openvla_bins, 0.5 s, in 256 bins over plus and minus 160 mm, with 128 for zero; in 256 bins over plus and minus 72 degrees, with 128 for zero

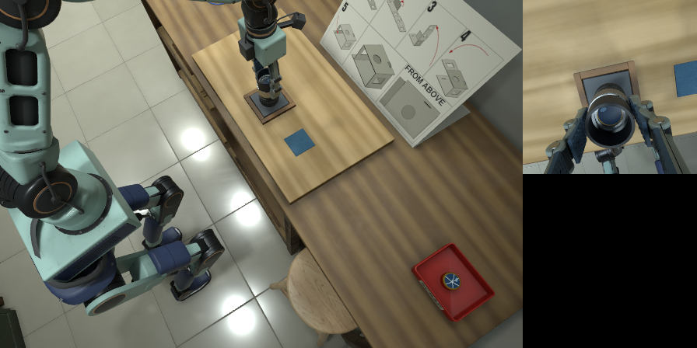R 15 -232 839, 8 36 93, 55 76 -34, 55. Base. Camera 811, -8 -36 -93

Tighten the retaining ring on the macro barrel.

128 128 128 128 128 129 124 128 128 128
